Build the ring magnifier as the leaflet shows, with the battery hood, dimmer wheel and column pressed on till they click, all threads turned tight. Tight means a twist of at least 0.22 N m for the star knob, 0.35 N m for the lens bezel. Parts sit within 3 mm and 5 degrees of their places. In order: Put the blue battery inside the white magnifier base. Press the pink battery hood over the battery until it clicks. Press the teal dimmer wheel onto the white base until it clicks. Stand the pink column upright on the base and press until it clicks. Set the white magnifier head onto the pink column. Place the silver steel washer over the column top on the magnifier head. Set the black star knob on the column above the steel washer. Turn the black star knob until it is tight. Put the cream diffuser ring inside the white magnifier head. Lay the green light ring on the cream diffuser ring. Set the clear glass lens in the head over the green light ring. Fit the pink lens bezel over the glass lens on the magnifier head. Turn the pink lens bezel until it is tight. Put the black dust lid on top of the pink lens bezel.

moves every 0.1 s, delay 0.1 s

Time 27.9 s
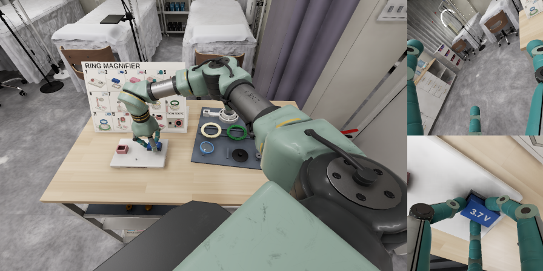C548 R449644366501600499600499502031t500477646i521513646m479512646e515563357 L372574201459509591590519538142t500582647i571459647m429459647e450611132 E460549

R503497502
R503498501i491496497
R503500500m509497497
R502501500
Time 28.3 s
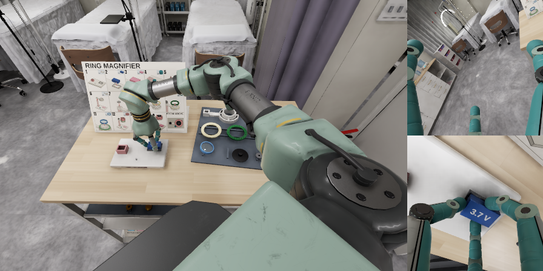C548 R449644367501600499600499502031t500477646i521512646m479512646e516563357 L372574201459509591590519538142t500582647i571459647m429459647e450611132 E460549

R502502500
R501502500
hold
R502501500
R503500500
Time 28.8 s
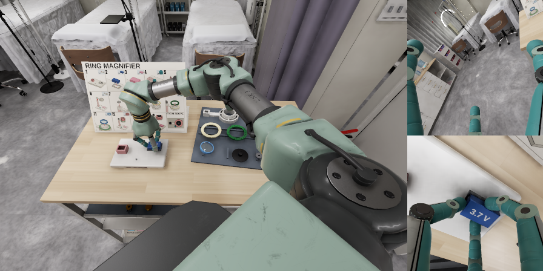C548 R449644367501600500600499502031t500477646i520512646m479512646e515564357 L372574201459509591590519538142t500582647i571459647m429459647e450611132 E460549

R504499500
hold
R503498499
hold
R502499499
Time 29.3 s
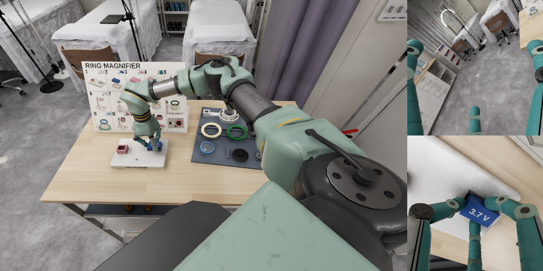C548 R450644366501600499600499502031t500477646i521512646m479512646e516563357 L372574201459509591590519538142t500582647i571459647m429459647e450611132 E460549

R502501499
hold
R501502499
R502501499
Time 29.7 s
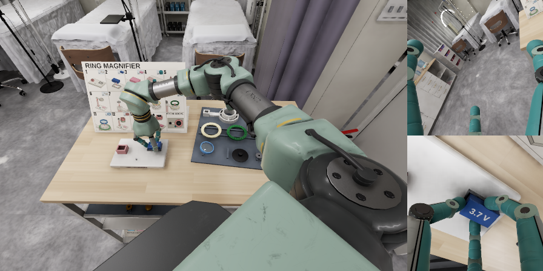C548 R450644366501600500600499502031t500477646i521512646m479512646e516563357 L372574201459509591590519538142t500582647i571459647m429459647e450611132 E460549

R503501499
R503500497
R503499497
R502500499
R501501500
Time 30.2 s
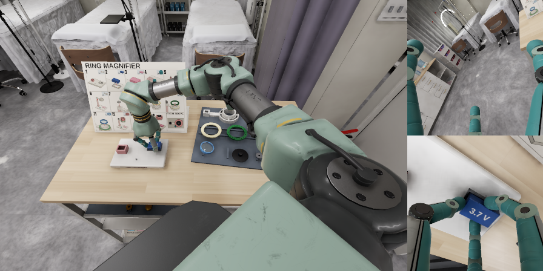C548 R450644366501600500600499503031t500476646i521511646m479511646e516563357 L372574201459510591590519538142t500582647i571459647m429459647e450611132 E460549

hold
R501502500
hold
R502502499
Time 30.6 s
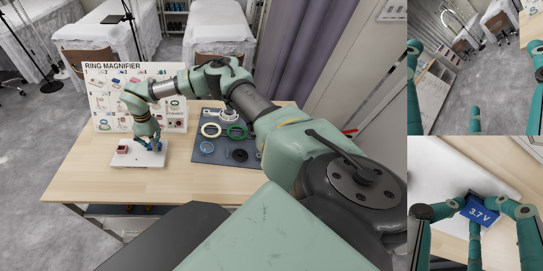C548 R449644367501600500600499502031t500476646i520512646m479511646e516564357 L372574201459509591590519538142t500582647i571459647m429459647e450611132 E460549

R502500497
R502500496
R502499496
R501499497
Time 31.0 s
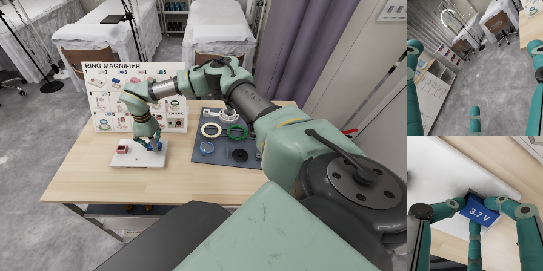C548 R450644366501600500600499502031t500476646i521511646m480511646e516563357 L372574201459510591590519538142t500582647i571459647m429459647e450611132 E460549

R500499499
R500500499
hold
R501501499
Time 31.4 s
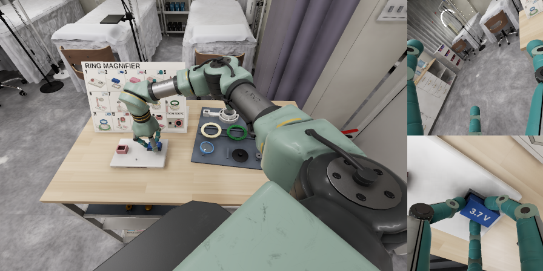C548 R449644366501600500600499502031t500477646i521512646m480512646e515563357 L372574201459509591590519538142t500582647i571459647m429459647e450611132 E460549

hold
R501502498
hold
R501502499
R501501499
hold
R501500498
R500499497
R499499496
R499498496
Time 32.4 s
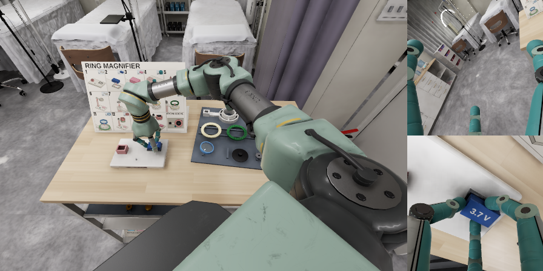C548 R449644366501600500600499502031t500477646i521512646m480512646e515563357 L372574201459510591590519538142t500582647i571459647m429459647e450611132 E460549

R500497498
R501498500i491497497m508498497
R501499500
R501500500
R501501500t500503499i492497498m507498498
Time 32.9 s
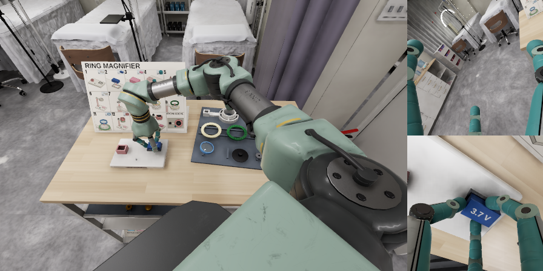C548 R449644366501600500600499502032t500478646i521513646m480513646e515563357 L372574201459509591590519538142t500582647i571459647m429459647e450611132 E460549

R501502500i492497497
R501502499t500504498i491496497m508497497
R500501498
R499500498
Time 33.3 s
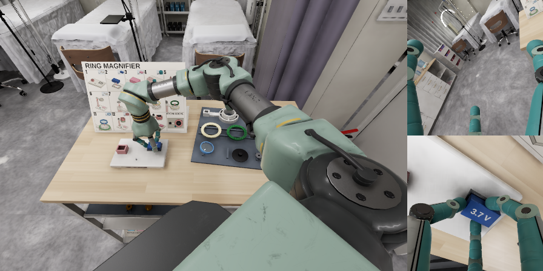C548 R449644366501600500600499502032t500478646i521513646m479513646e515563357 L372574201459509591590519538142t500582647i571459647m429459647e450611132 E460549

R499499499m509497497
R501500499
hold
hold
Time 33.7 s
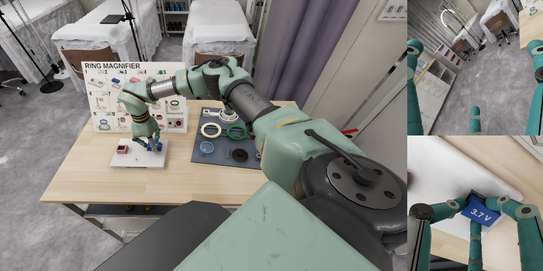C548 R449644366501600500600499502031t500478645i521513646m480513646e515563357 L372574201459509591590519538142t500582647i571459647m429459647e450611132 E460549

R502501499
R502502500
R501501499
R501500500
R500500501
R500499501
R501498501
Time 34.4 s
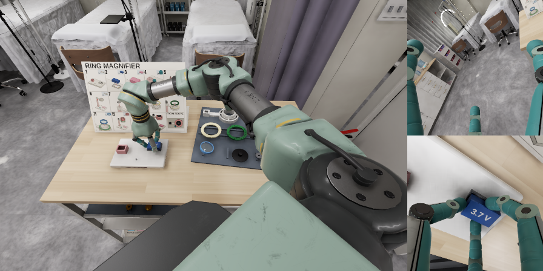C548 R449644366501600499600499502031t500478645i521513646m480513646e515563357 L372574201459509591590519538142t500582647i571459647m429459647e450611132 E460549

R501498502
R501498503
R502497503
R502498502i490496496
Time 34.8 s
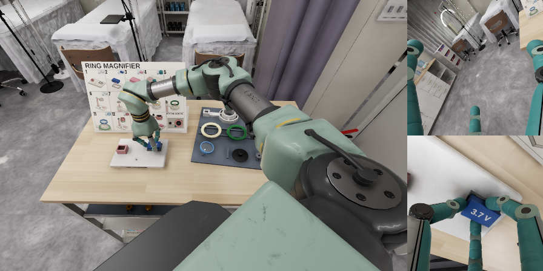C548 R449644367501600499600499503031t500478645i521513647m479513647e515563357 L372574201459509591590519538142t500582647i571459647m429459647e450611132 E460549

R501499501i490495496
R501501500
R501501500t500503499
R501502500i492496497
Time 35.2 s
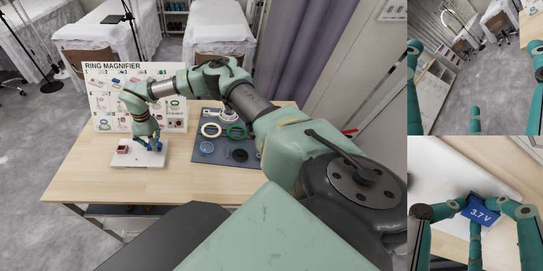C548 R449644367501600499600499502031t500478645i521513646m479513646e515564357 L372574201459509591590519538142t500582647i571459647m429459647e450611132 E460549

R501503500
hold
R503502502
R502501501
R502501500
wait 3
R502500501
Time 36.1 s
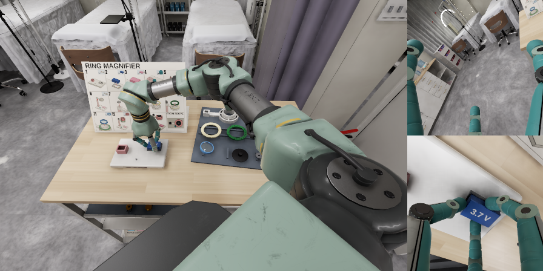C548 R449644367501600499600499503031t500478646i521513646m479512646e515564357 L372574201459509591590519538142t500582647i571459647m429459647e450611132 E460549

R504499501
R505499501
R505498501
R505497501
R502498500i490496496m510498496
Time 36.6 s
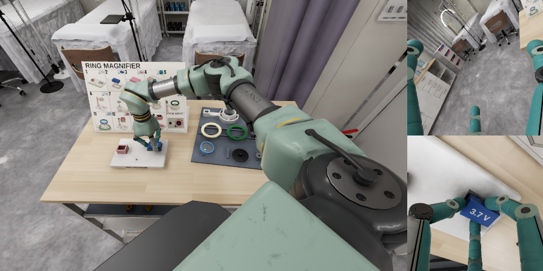C548 R450644367501600499600499503032t500477646i521512646m479512646e516563357 L372574201459509591590519538142t500582647i571459647m429459647e450611132 E460549

R501500500
R501501500
R501502500
Ri492498497
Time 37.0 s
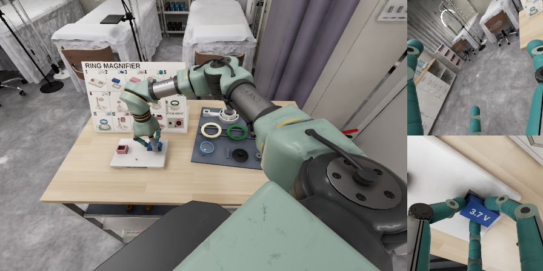C548 R449644367501600499600499502031t500477646i520512646m479512646e516563357 L372574201459509591590519538142t500582647i571459647m429459647e450611132 E460549

R502502500
R503502500
R505501499
R503500499
R502500500
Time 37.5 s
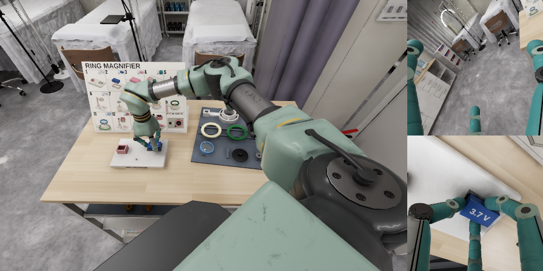C548 R450644367501600500600499503031t500477646i521512646m479512646e516563357 L372574201459510591590519538142t500582647i571459647m429459647e450611132 E460549

hold
R501501500
hold
R502502499
R503500498
R503500499
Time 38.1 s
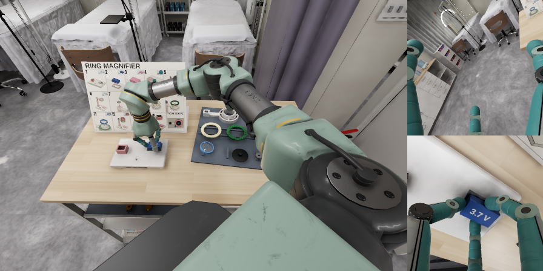C548 R449644367501600500600499502031t500477646i521512646m479512646e516564357 L372574201459509591590519538142t500582647i571459647m429459647e450611132 E460549

hold
R502501499
hold
R502502499
hold
R503500497
R503500496
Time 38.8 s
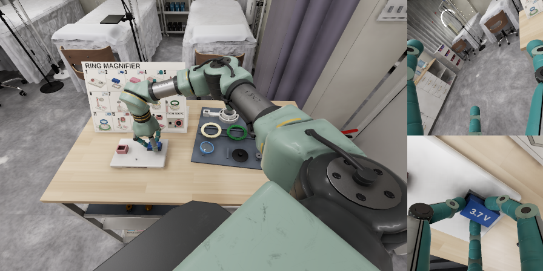C548 R449644366501600500600499502031t500477646i521512646m479512646e516563357 L372574201459509591590519538142t500582647i571459647m429459647e450611132 E460549

R504499495
R502499497
R501499499
R500500500
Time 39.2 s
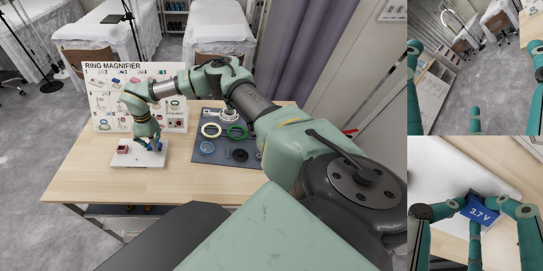C548 R450644366501600500600499502031t500477646i521512646m480512646e516563357 L372574201459510591590519538142t500582647i571459647m429459647e450611132 E460549

R501501499
hold
R501502499
R502502498
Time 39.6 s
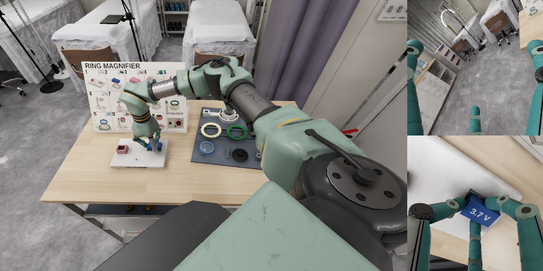C548 R449644366501600500600499502031t500477646i521512646m480512646e515563357 L372574201459509591590519538142t500582647i571459647m429459647e450611132 E460549

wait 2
R501498499
R502497499
R501497499
R501497500
Rm508498497
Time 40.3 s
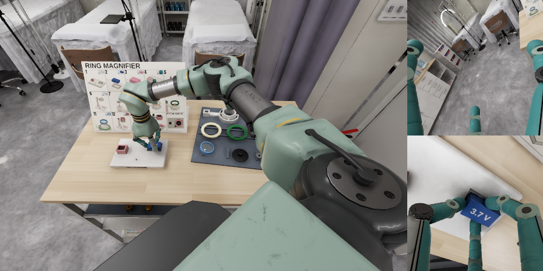C548 R449644366501600499600499502032t500477646i521512646m480512646e516563357 L372574201459510591590519538142t500582647i571459647m429459647e450611132 E460549

Ri490497497
hold
hold
hold
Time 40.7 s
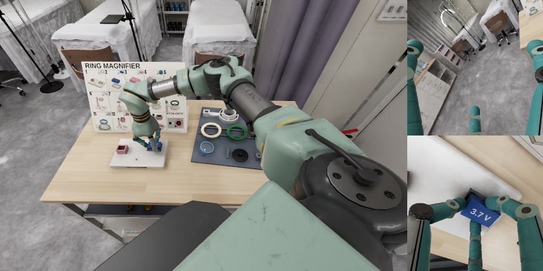C548 R449643366501600499600499502031t500477646i521512646m480512646e516563357 L372574201459510591590519538142t500582647i571459647m429459647e450611132 E460549

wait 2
R501499500
R501500500
R501501500
hold
R501500499501500500500i491497497
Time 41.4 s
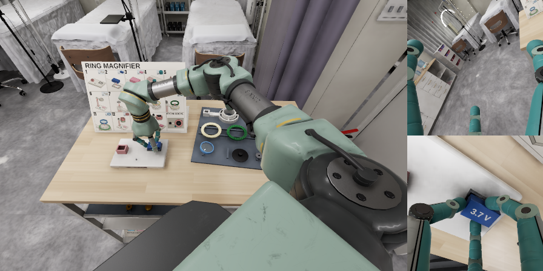C548 R449644366501600499600499502031t500477646i521513646m480512646e515563357 L372574201459509591590519538142t500582647i571459647m429459647e450611132 E460549

hold
hold
hold
R501499500t500502499i493498498m506498498
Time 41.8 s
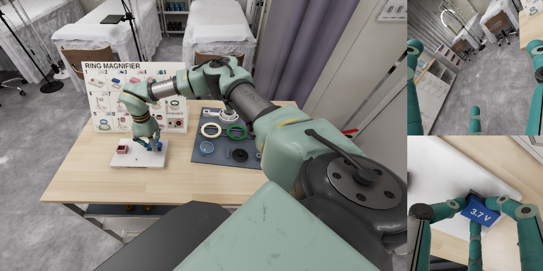C548 R449644366501600500600499502032t500477646i521513646m479512646e515563357 L372574201459509591590519538142t500582647i571459647m429459647e450611132 E460549

Rt500501500i498499500m502499500
Rt500499500i501500500m499500500
Rt500498500i502501500m498501500
Rt500496500i503502500m498502500
Rt500496500i504503500m497503500
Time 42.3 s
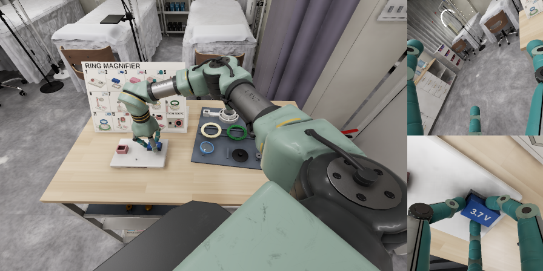C548 R449644366501600500600499502035t500476646i522513646m477513646e515563357 L372574201459509591590519538142t500582647i571459647m429459647e450611132 E460549

Rt500494500i506503500m496503500
Rt500495500i504502500m496502500
Rt500496501m497501500
R501496499
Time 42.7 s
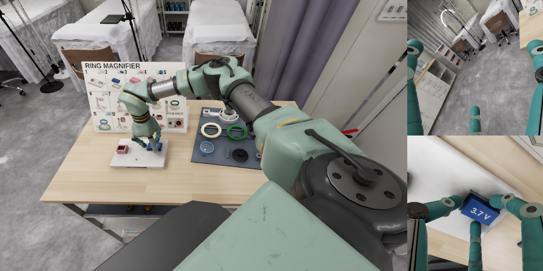C548 R449644366501600500600499502047t500469646i528516646m473516646e515563357 L372574201459509591590519538142t500582647i571459647m429459647e450611132 E460549

R501493500
R502487500
R502480500
R513471499500500503500
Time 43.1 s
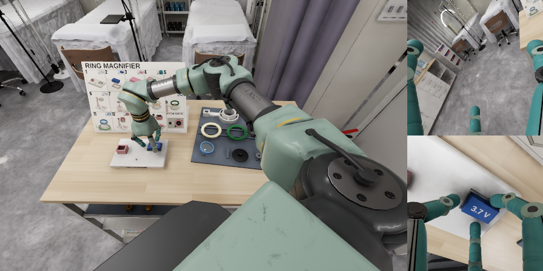C548 R449641366501600500600499502048t500468647i528516646m472516646e516561357 L372574201459510591590519538142t500582647i571459647m429459647e450611132 E460549

R531463499501501507500
R552461500502501512500t500492500i507504500m493504500
R567465501504501518500t500489500i510506500m490506500
R576473501506502522500i509505500m491505500
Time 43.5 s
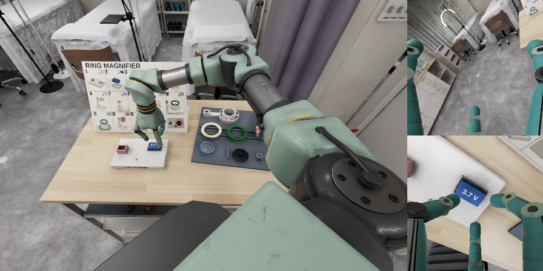C548 R460630366492600502600508502056t500464647i531518647m469518647e538555361 L372574201459509591590519538142t500582647i571459647m429459647e451611132 E460549

R580479501509502524500
R581483500511503522500
R581486501512503518500t500499500
R581488501512504512500
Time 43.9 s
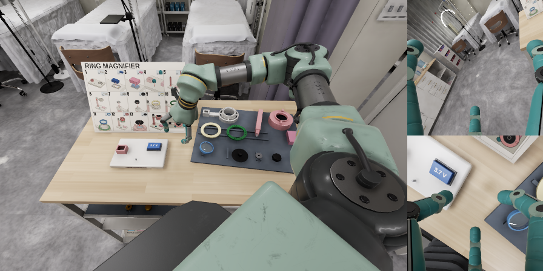C548 R485623367466593513594534502070t500457647i537522646m463522646e578556353 L372574201459509591590519538142t500582647i571459647m429459647e450611132 E460549

R581490502511504505500
R580492503509504500500
R580494504508505496500
R580496505507505494500
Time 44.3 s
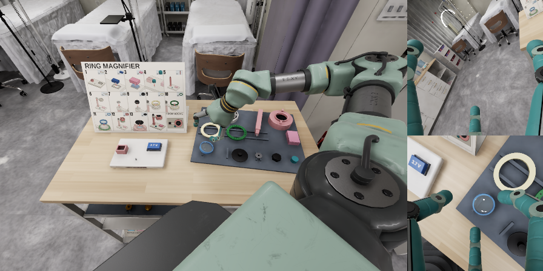C548 R512620369461588527592540502071t500457647i538522646m463522646e604553335 L372574201459509591590519538142t500582647i571459647m429459647e449611132 E460549

R580497505507505493500
R580498505506505493500e541489445
R580500506504505492500
R579502507500505489500
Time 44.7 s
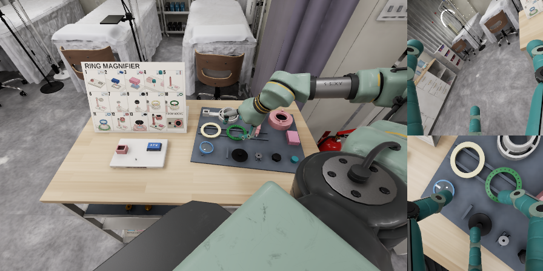C548 R539620371470588536595533499071t500457647i538522646m463522646e618548317 L372574201459509591590519538142t500582647i571459647m429459647e449611132 E460549

R579503508494504486500
R578505510488504485500
R576506512482503485500e501490497
R574510513479503487500e495494509
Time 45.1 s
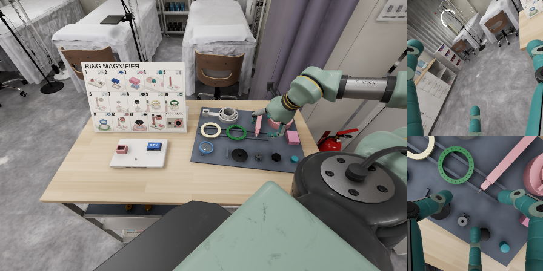C548 R569622375488595527598515492071t500457647i538522646m463522646e622544310 L372574202459509591590519538142t500582647i571459647m429459647e449611133 E460549

R572513514478502489500e491498517
R567517513481501491500e490501519
R558521512485501494500e489506521
R543524509491501496500
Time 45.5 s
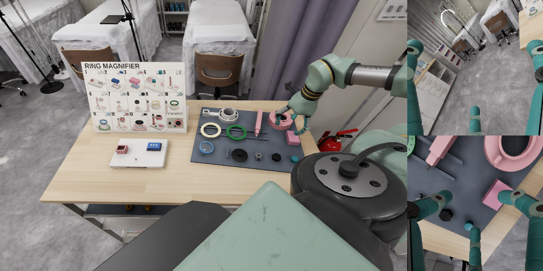C548 R593628378498600504599502488071t500457647i538522646m463522646e619544315 L372574201459509591590519538142t500582647i571459647m429459647e449611132 E460549

R526525506495501498500
R513520502
hold
hold
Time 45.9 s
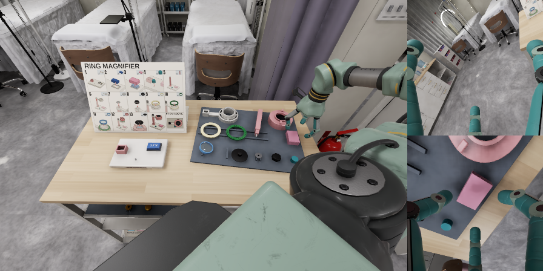C548 R600635380500600500599500487071t500457647i538522646m463522646e617546319 L372574201459510591590519538142t500582647i571459647m429459647e449611132 E460549

hold
R499499499
hold
R499500500
R500508500
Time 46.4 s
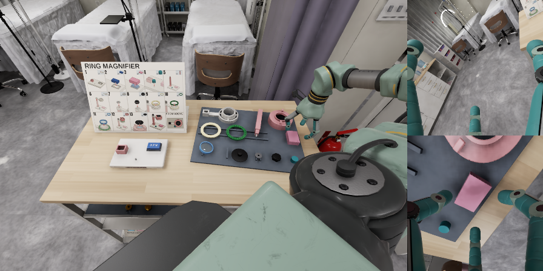C548 R600636380500600500599500487071t500457647i538522646m463522646e617546319 L372574201459509591590519538142t500582647i571459647m429459647e449611132 E460549

R500516500
R500524499500501500500
R500526499
R500524499
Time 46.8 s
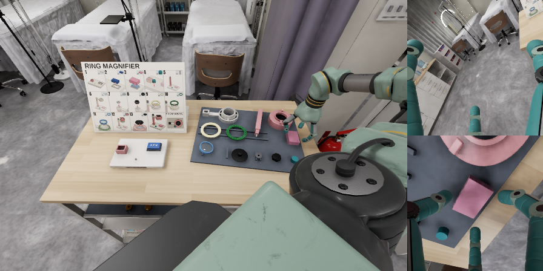C548 R600643380500600500599500486071t500457647i538522646m463522646e615548322 L372574201459509591590519538142t500582647i571459647m429459647e449611132 E460549

R500519499
R501511499
R500504499
hold
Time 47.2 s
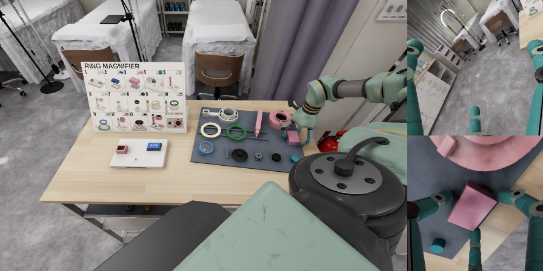C548 R600648380500600500599500486071t500457647i538522646m463522646e613549324 L372574201459510591590519538142t500582647i571459647m429459647e449611132 E460549

Rt500504500i497498500m503498500
Rt500512500i490494500m510494500
Rt500512500i490494500m510494500
Rt500511500i490494500m510494500
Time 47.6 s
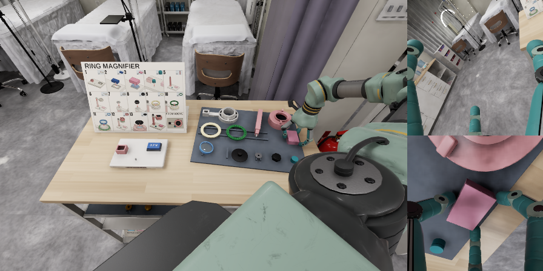C548 R600648380500600500599500486057t500464648i531518647m468520647e613549324 L372574201459510591590519538142t500582647i571459647m429459647e449611132 E460549

Rt500504498i498498499m504497498
Rt500510496i492494496m510491495
Rt500516494i485490493m517487492
Rt500517494i486490494m517486493
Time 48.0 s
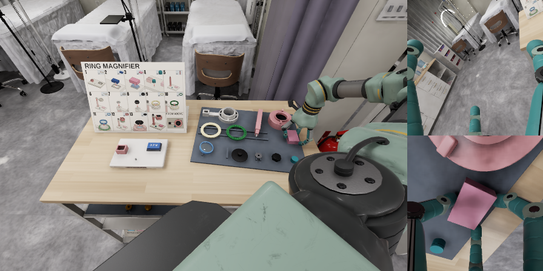C548 R600648380500600500599500486051t500464647i525516645m472520645e613549324 L372574201459510591590519538142t500582647i571459647m429459647e449611132 E460549

Rt500517494i491492497m514485494
Rt500517495i497493499m511483495
Rt500517495i499493500m509482495
Ri499493499m509481495
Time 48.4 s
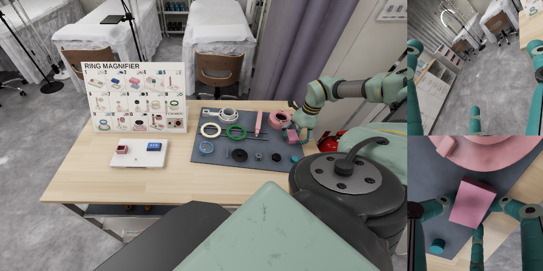C548 R600648380500600500599500486047t500464647i522515644m474520645e613549324 L372574201459510591590519538142t500582647i571459647m429459647e449611132 E460549

hold
Rm508481494
hold
hold
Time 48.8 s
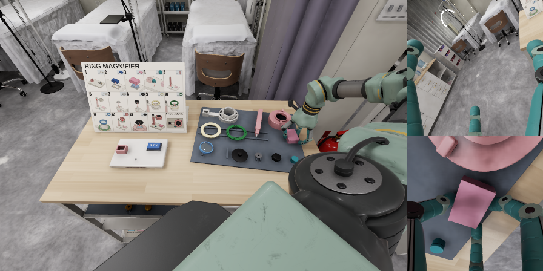C548 R600648380500600500599500486048t500463647i521514644m473518645e613549324 L372574201459510591590519538142t500582647i571459647m429459647e449611132 E460549

Ri500493499m508481494
R498498498
Ri501494499m508481494
hold
Ri502493499
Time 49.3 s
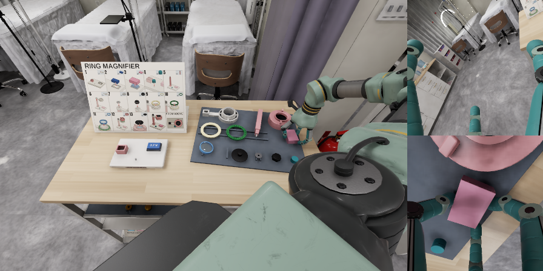C548 R599648380500600500599500486048t500463647i522514644m473517645e613549324 L372574201459510591590519538142t500582647i571459647m429459647e449611132 E460549

hold
hold
R500495499
R500490499t500520493i489488495m510495497
R500482499t500518494i485487494m510500498
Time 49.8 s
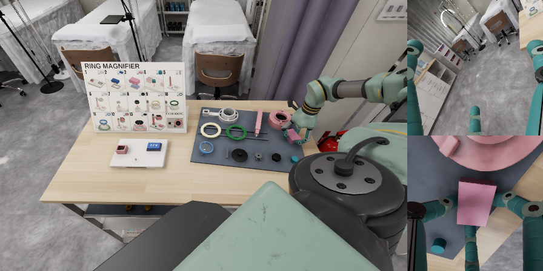C548 R599647380500600500599500486045t500469645i530515646m474505643e614549323 L372574201459510591590519538142t500582647i571459647m429459647e449611132 E460549

R498475499501499500500
R487464496504496501500t500514495i484485493
R473457491508492502500e515489476
R455458487515487505500i482484492m509497497e519490467
